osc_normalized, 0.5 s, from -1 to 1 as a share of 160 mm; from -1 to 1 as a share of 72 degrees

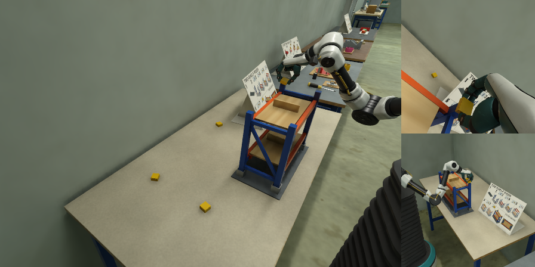R 497 -460 325, 13 -25 -96, 95 -25 20, 23, tips 16 28 124, 24 66 125, 7 66 125, -10 43 56, -22 42 51. Base. Camera 509 574 679, 29 -78 -56, -94 -35 0

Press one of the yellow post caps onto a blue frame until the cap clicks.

[0.024, -0.039, -0.025, -0.003, -0.005, 0.000, 0.82, 0.000, 0.000, 0.000, 0.000, 0.000, 0.000, 0.000, 0.000, 0.000, 0.000, 0.000, 0.000, 0.000, 0.000, 0.000, 0.000, 0.000, 0.000]
